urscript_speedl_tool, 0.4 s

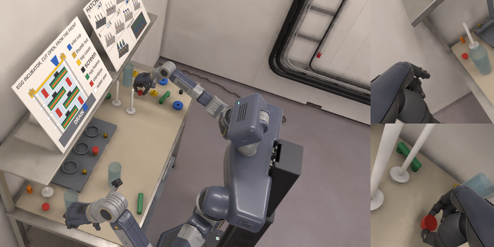R 8 1439 1444, -3 100 1, -93 -4 36, 13, tips 15 27 124, 16 66 126, 6 44 67, -10 40 60, -20 39 54. L -141 1222 585, 0 100 0, 96 0 -28, 72, tips 15 12 123, 15 -106 124, 7 -44 75, -10 -40 66, -21 -39 60. Base. Camera 2344, 13 75 65, 99 -17 0

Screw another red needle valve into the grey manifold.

speedl(in_tool([0.107, -0.095, -0.032, -0.05, 0.01, -0.12]), a=5) # right
rq_move(255) # right
set_thumb([0.000, 0.000, 0.000]) # right
set_index([0.000, 0.000, 0.000]) # right
set_middle([0.000, 0.000, 0.000]) # right
set_ring([0.000, 0.000, 0.000]) # right
set_little([0.000, 0.000, 0.000]) # right
speedl(in_tool([0.000, 0.000, 0.000, 0.00, 0.00, 0.00]), a=5) # left
rq_move(64) # left
set_thumb([0.000, 0.000, 0.000]) # left
set_index([0.000, 0.000, 0.000]) # left
set_middle([0.000, 0.000, 0.000]) # left
set_ring([0.000, 0.000, 0.000]) # left
set_little([0.000, 0.000, 0.000]) # left
set_base([0.000, 0.000, 0.000])
